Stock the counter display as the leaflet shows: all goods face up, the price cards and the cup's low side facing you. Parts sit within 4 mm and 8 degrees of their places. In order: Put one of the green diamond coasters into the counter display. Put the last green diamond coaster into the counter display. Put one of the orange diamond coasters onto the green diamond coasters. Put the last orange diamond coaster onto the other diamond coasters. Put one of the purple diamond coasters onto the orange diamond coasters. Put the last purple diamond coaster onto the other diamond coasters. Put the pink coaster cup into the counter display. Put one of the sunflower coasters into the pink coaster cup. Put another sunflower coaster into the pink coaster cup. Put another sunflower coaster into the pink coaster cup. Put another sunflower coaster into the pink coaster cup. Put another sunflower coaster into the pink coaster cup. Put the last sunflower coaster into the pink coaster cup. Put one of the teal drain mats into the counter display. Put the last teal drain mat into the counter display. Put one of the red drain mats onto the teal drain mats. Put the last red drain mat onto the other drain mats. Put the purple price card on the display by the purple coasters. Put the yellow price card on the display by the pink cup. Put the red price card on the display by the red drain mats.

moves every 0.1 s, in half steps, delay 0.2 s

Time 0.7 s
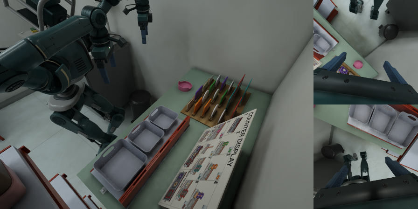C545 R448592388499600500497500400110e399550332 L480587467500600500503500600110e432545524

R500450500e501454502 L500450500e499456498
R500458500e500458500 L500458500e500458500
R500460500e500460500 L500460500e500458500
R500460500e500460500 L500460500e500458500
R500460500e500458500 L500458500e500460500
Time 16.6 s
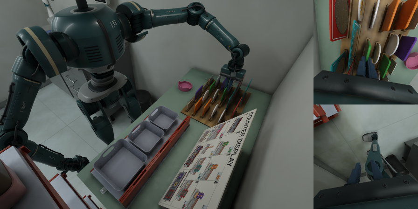C545 R387739353522591535428491569030e363616326 L593637417500600500421501561005e546557471

L441450479498472507500
L428482474499466509500
L423500471500462511500
L423504471500462511500
L423504471497462510500e498492505
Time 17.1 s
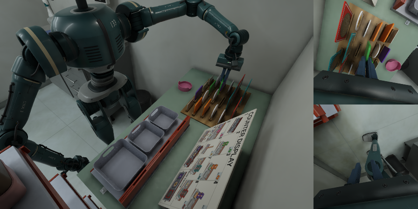C545 R387739353522591535428491569030e363616326 L578625412495600499408496539005e544552476

L422504469497462510500e497488503
L424504469498464511500
L427502470497464514500
L427502472496464517500
L426502472496464517500
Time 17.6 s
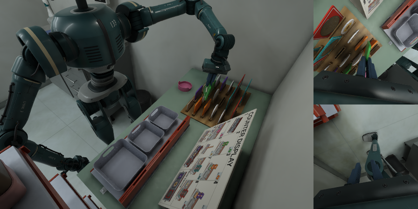C545 R387739353522591535428491569030e363616326 L557626404486599494401487506005e544550477

L427504472496466517500
L429502471494466519500
L434502473493468522500e500502504
L436502473491470522500e500502504
L436500473489470523500
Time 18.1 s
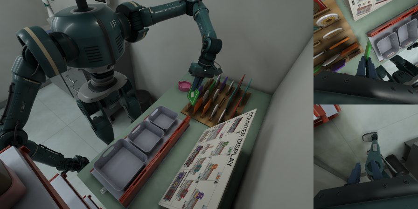C545 R387739353522591535428491569030e363616326 L539627397474595483407470477005e544551478

L437500475489470523500
L440500476489470523500
L441500475489470523500
L441500473489470523500
L441500473489472523500
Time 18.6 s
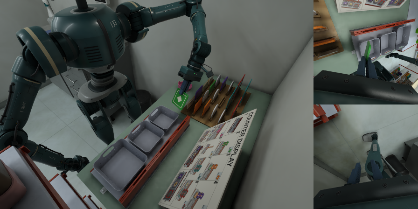C545 R387739353522591535428491569030e363616326 L522627390462586466425449457005e544554480

L441502473489472523500
L441510475489472523500
L449538479493476520500e506516483
L461564482494480517500e508526471
L479568489495488510500
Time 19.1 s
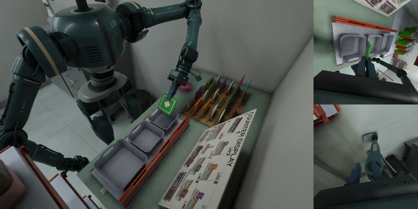C545 R387739353522591535428491569030e363616326 L507631383456574449450433446005e544558479

L492554496
L498530501
L501510502
hold
hold
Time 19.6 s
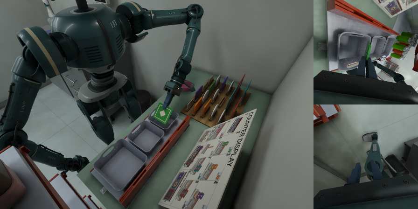C545 R387739353522591535428491569030e363616326 L504642382456571445456429445005e545563474

L500518500
L497536499500498500500
L496546500
L494546500
L496542501502500499500
L498534501
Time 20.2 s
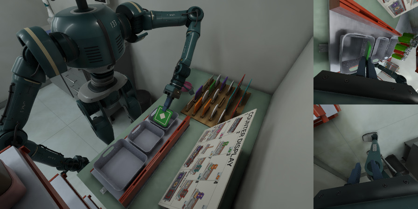C545 R387739353522591535428491569030e363616326 L503649382456571444457429444005e546568471

L500518500
L500506500
hold
hold
L500502500500500500510
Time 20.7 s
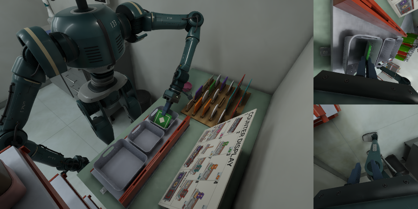C545 R387739353522591535428491569030e363616326 L503655382456571445457430444005e546570470

L500502500500500500509
hold
hold
L516492520
L541478553
L547456563
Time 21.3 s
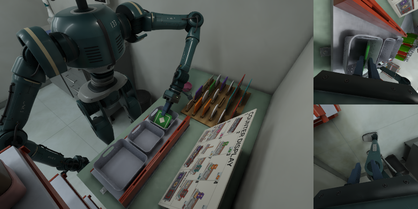C545 R387739353522591535428491569030e363616326 L503655382456571445456430444014e546571472

L531434544
L513438517500500500500
L503466503
hold
hold
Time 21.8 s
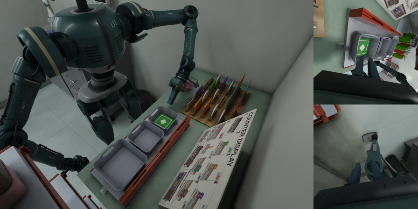C545 R387739353522591535428491569030e363616326 L511643392457571445457430444014e541567489

hold
L515500511500510496510
L533498524502520489500
L546498532503528484500
L550498537502532482500
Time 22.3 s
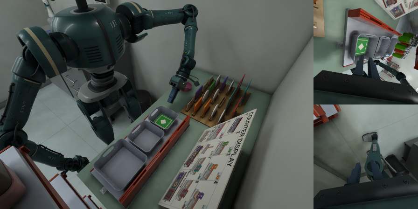C545 R387739353522591535428491569030e363616326 L513642394456572447452431446021e541567491

L553500540503534480500
L553500540503534480500e500488506
L555500539503534480500e499488503
L555498539503534480500e499490503
L556498541503534480500
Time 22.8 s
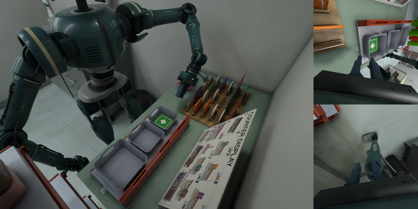C545 R387739353522591535428491569030e363616326 L527642404455581462428442462024e540565493

L555498539503534480500
L555500539504534482500
L557500538504534482500
L557498538503532480500
L557498538503534480500
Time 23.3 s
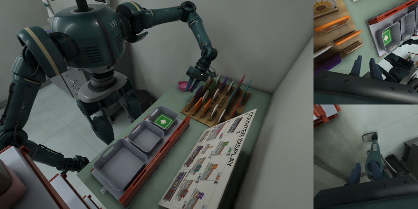C545 R387739353522591535428491569030e363616326 L542641414461589477410457487024e540564493

L557498538503534480500
L557498538503534480500
L557498538503534480500e497488503
L557498538504534482500
L559496538504532482500
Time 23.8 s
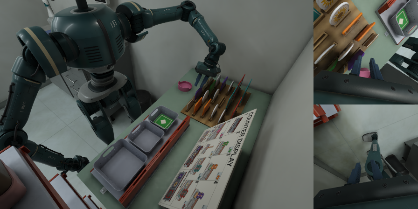C545 R387739353522591535428491569030e363616326 L557641425473596489405475516024e539562494

L559498538503534480500
L559498538501534480500
L557498538501534480500
L556498536503532480500
L552500532504530482500
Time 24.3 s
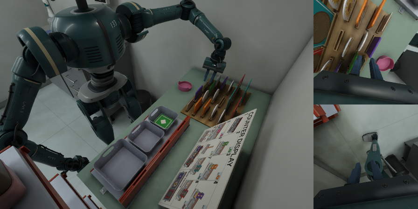C545 R387739353522591535428491569030e363616326 L573640435488599497411491545024e538562496

L538516522501522487500
L523532515502512493500
L509526507501504497500
hold
hold
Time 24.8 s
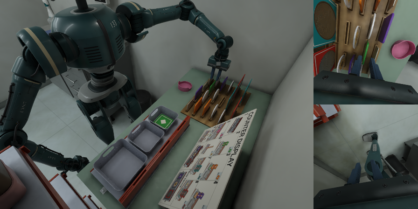C545 R387739353522591535428491569030e363616326 L583644441499600500421499562024e538563497

hold
hold
L500524500
L500546500
L500552500
L500542500
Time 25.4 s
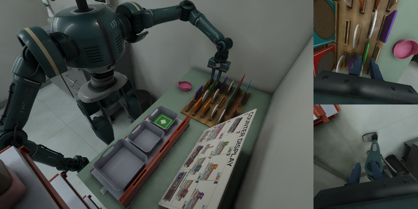C545 R387739353522591535428491569030e363616326 L583648441500600500421500561024e539564495

L498524501499500498500e504500494
L498508501
hold
hold
L500500500500500500476
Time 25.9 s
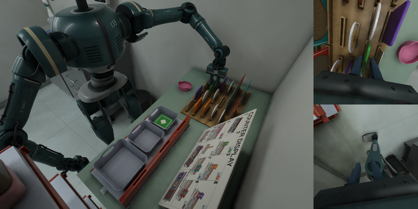C545 R387739353522591535428491569030e363616326 L583655441500600500421500562024e540565494

hold
hold
hold
hold
hold
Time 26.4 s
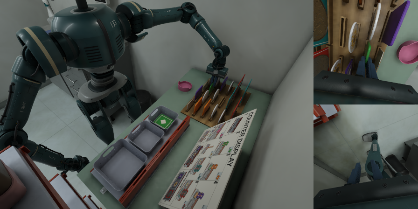C545 R387739353522591535428491569030e363616326 L583655441500600500421500562005e540565494

L500496500
L500470500
L500438500
L500410500
L500396500
L497390497
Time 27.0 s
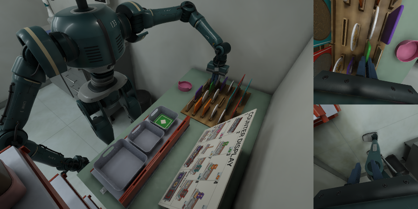C545 R387739353522591535428491569030e363616326 L583646441501600500421501562005e538563497

L491394493501496502500
L471422479500484506500
L448454464499472509500e500482496
L436488456499466509500
L433510453499464509500
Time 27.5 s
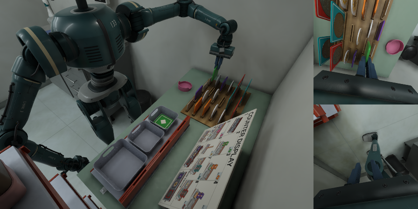C545 R387739353522591535428491569030e363616326 L578621438498600499417499555005e536558500

L432522451499462509500
L432522449499462509500
L432520451498462511500
L432520451496462512500
L435520452496464512500
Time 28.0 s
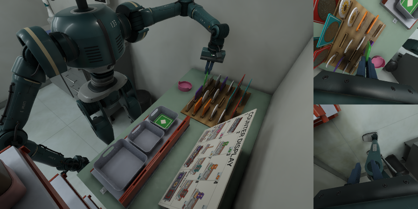C545 R387739353522591535428491569030e363616326 L560624425491600498403492524005e538558496

L436520454497466514500e509498479
L436518454496466517500e510496475
L437518453496466517500
L438518455494466519500
L438516455493466520500
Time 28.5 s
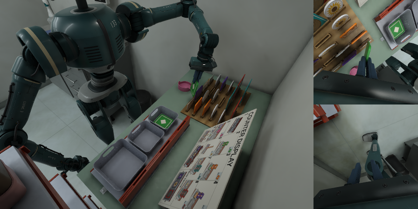C545 R387739353522591535428491569030e363616326 L543629413481598490402480493005e541558490

L441514456491468521500
L443514457491470521500
L446514458491470522500
L446514458489472523500
L446512458489472523500e504512488
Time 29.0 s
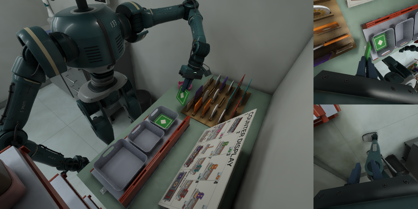C545 R387739353522591535428491569030e363616326 L527634401468592476414461467005e542561486

L448512458489470523500e505510485
L448512458489470523500e504512483
L448512460489472523500
L451512461489472523500
L454510464491474521500
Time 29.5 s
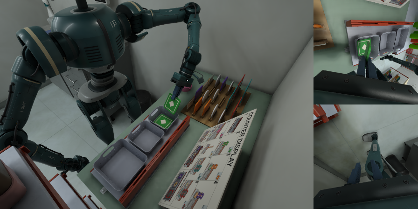C545 R387739353522591535428491569030e363616326 L513637390458581458436441451005e544564482

L463510471493478515500
L473506478494484513500
L485502489
hold
L500500500
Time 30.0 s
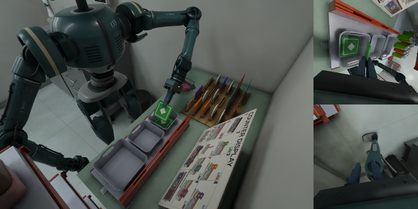C545 R387739353522591535428491569030e363616326 L503640382456571445456429444005e545568478

hold
L500504500
L500520500
L502538499
L501548502
L501548502500498500500
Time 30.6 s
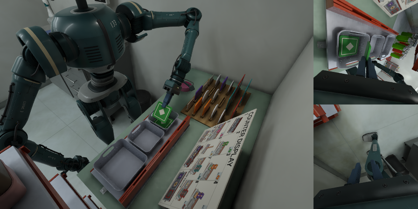C545 R387739353522591535428491569030e363616326 L503642382456571445456429444005e545570477

L501544502
L502536499
L500520500
hold
L500500500
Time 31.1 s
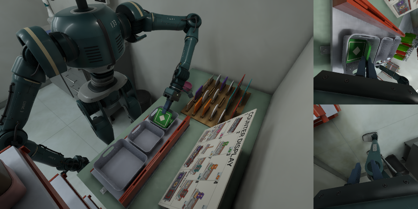C545 R387739353522591535428491569030e363616326 L503654382456571445457429444005e545575475

hold
L500500500502500499510
L500500500502500499509
hold
hold
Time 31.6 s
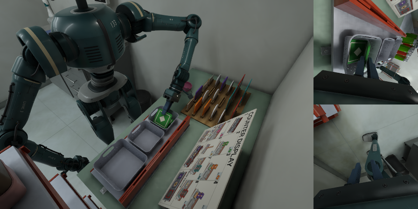C545 R387739353522591535428491569030e363616326 L503654382456571445457430444014e545575474

L507498506
L529494536
L550482565
L543448557
L521422528
L505440507
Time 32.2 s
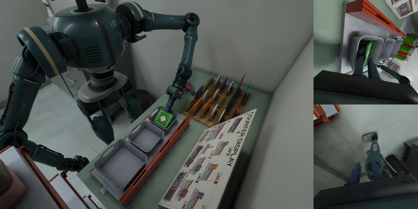C545 R387739353522591535428491569030e363616326 L510651391457571445457430443014e541573488

L501476502
hold
hold
L487516482506500493500e516488462
L474532465516500485500e527484419
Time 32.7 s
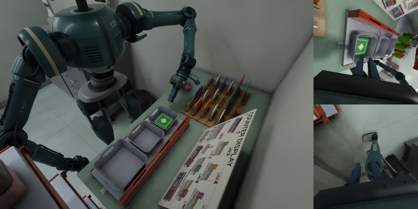C545 R387739353522591535428491569030e363616326 L512641393456571445457430444014e540570492

L465544451525500480500
L461552448528500479500
L461556448526500477500
L466558455523498481500
L479556472517498487500
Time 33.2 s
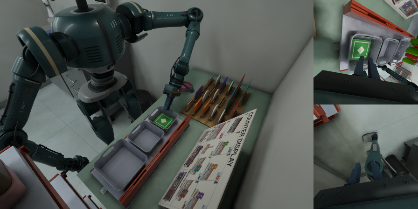C545 R387739353522591535428491569030e363616326 L503651382467585460447448433014e546567462

L491548488
L499532498
L500516500
L499506498
L499506496
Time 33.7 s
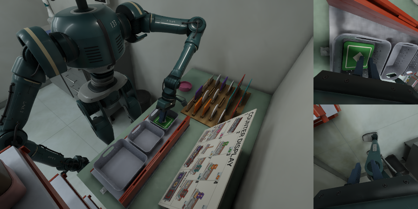C545 R387739353522591535428491569030e363616326 L500663377474591468444459428014e545572451

L496506495
L496504495
L497498497e499492492
L498484501500500500500
L505446507
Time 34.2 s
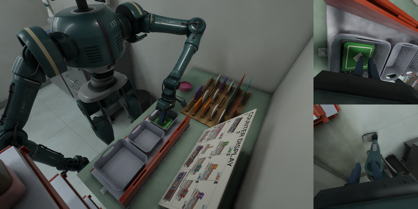C545 R387739353522591535428491569030e363616326 L499663376475591468444459428014e545571449

L510420515
L509438512
hold
hold
hold
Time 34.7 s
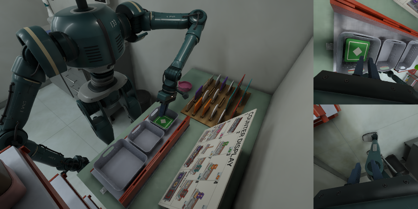C545 R387739353522591535428491569030e363616327 L500650379475591468444459428014e546564455

L510498505501510497510
L523494511500520494500
L533492515501528491500
L537494520503534490500
L540492521503536490500
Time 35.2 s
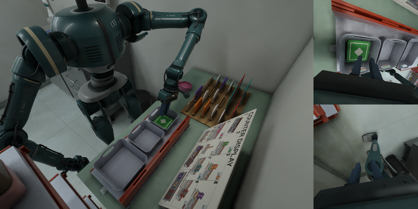C545 R387739353522591535428491569030e363616326 L503649380474592470436461434024e546562457

L540492521500536489500e499488515
L540492521500536489500e499486515
L540492521502536489500
L541492519502534489500
L541492519502534489500
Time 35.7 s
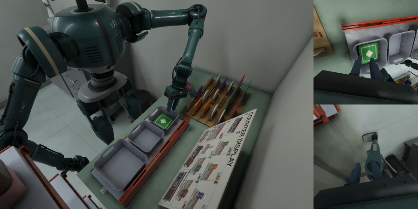C545 R387740353522591535428491569030e363616326 L514647385475595480415469458024e546560461

L541492519502536489500
L542492521502536489500
L542492521502536489500
L542492521500536489500
L541492519501534491500
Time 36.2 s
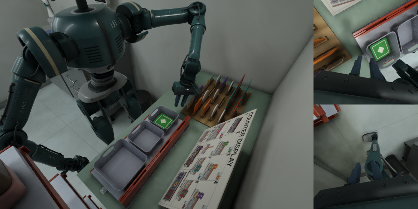C545 R387739353522591535428491569030e363616326 L525645391480597489403479488024e546558465

L543492518502534489500
L543492518502536489500
L541492519502536489500
L541492519502534489500e498488507
L541492519502536489500
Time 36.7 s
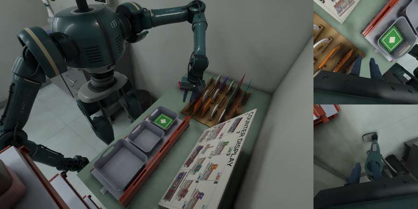C545 R387739353522591535428491569030e363616326 L536643396487599495403488520024e546557468

L544490520502536489500
L543492518502534489500
L541494517501532491500
L538498516501530491500
L528514511502522493500
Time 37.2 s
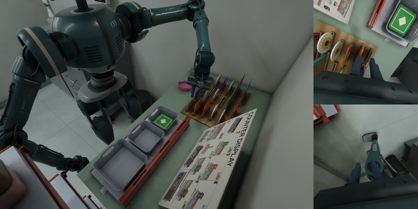C545 R387739353522591535428491569030e363616326 L548641400496600499413497550024e545556471

L514528508500514496500
L505524502
hold
hold
hold
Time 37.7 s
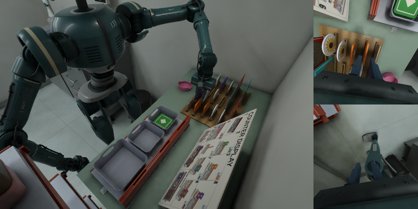C545 R387739353522591535428491569030e363616326 L553645403500600500421500562024e546557471

L498522501
L499544503502500499500
L499550503
L500540500503498501500
L500524500
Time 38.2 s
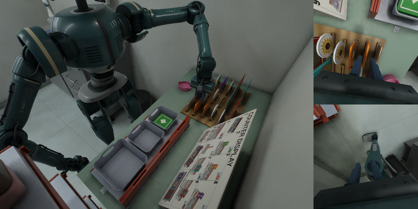C545 R387739353522591535428491569030e363616326 L552652403500600501421500562024e546560469

L500508500500500500500
hold
hold
L500500500500500500476
hold
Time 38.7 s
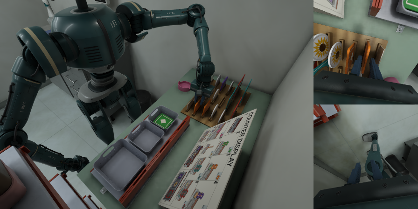C545 R387739353522591535428491569030e363616326 L553655403500600501421499561024e546562468

hold
hold
hold
hold
L500494500
L498468501
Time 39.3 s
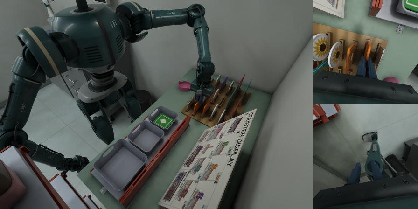C545 R387739353522591535428491569030e363616326 L553655403500600501421499561005e546562468

L498438501
L495412498501496502500
L490402495499490503500
L476426492500480504500
L463460488498470507500
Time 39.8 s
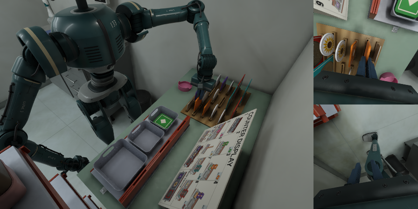C545 R387739353522591535428491569030e363616326 L552640402499600501420499560005e545555473

L458486484499464509500
L457496482499462509500
L455500483499462509500
L458502484497462510500e500494489
L458502484498462511500
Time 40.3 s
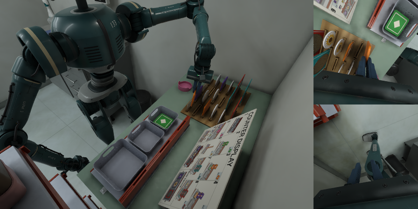C545 R387739353522591535428491569030e363616326 L542632399493600499406494534005e545554472

L459500483496464512500
L458500484497464514500
L460500485495464515500
L460500485496466517500
L460500485494468519500
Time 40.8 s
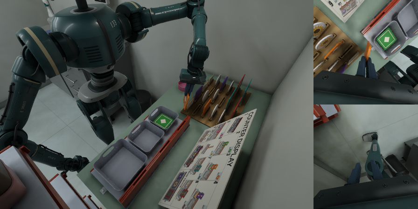C545 R387739353522591535428491569030e363616326 L531632395484598493401484501005e545554471

L461500482494468519500
L461498482493468520500
L462498484491470522500
L465500486491470522500
L467500485491470522500
